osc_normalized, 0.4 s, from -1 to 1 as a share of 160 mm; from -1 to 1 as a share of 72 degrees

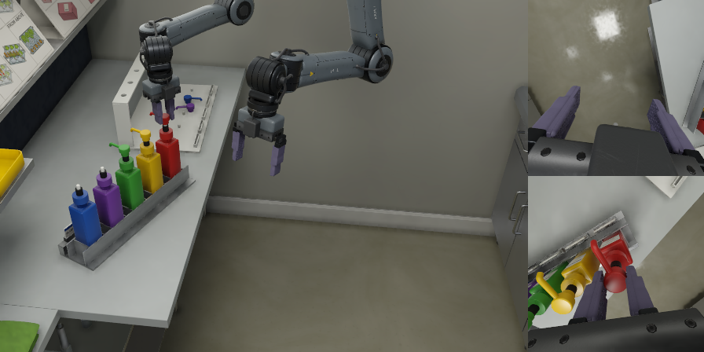R 379 -109 248, 0 0 -100, -99 -16 0, 28. L 343 352 359, 16 7 -99, 42 -91 0, 94. Base. Camera 931 1352 1183, -42 -68 -60, -86 51 1

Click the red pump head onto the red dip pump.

[0.003, -0.002, -0.096, 0.000, 0.000, 0.000, 1.00, 0.000, 0.000, 0.000, 0.000, 0.000, 0.000, -1.00, 0.000, 0.000, 0.000]
